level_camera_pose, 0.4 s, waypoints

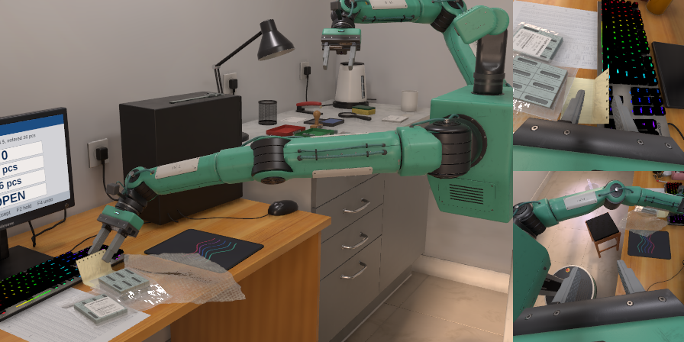R 231 169 1772, -17 69 -70, -97 0 24, 60. L -389 597 1419, -45 70 -55, -78 0 63, 45. Camera 652, 0 26 97, 100 0 0
R558542693483569430403500524060 L403649605455570445422500563045

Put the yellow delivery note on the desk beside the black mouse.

L403649605455570445422500563000
